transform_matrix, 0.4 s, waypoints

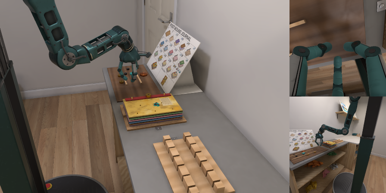R 426 191 85, 0 -1 -100, -72 -69 1, 29, tips 0 -22 152, 20 11 152, -20 11 152. Base. Camera 212 -948 630, 21 84 -49, 97 -25 0
matrix: 0.689 -0.725 -0.001 0.426 -0.725 -0.689 -0.011 0.191 0.007 0.008 -1.000 0.085; gripper: 0.029; thumb: 0.000 -0.022 0.152; index: 0.020 0.011 0.152; middle: -0.020 0.011 0.152
base: 0.000 0.000 0.000

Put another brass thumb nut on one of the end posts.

matrix: 0.859 -0.512 0.000 0.395 -0.512 -0.859 -0.004 0.294 0.002 0.003 -1.000 0.060; thumb: 0.000 -0.023 0.152; index: 0.020 0.012 0.152; middle: -0.020 0.011 0.153
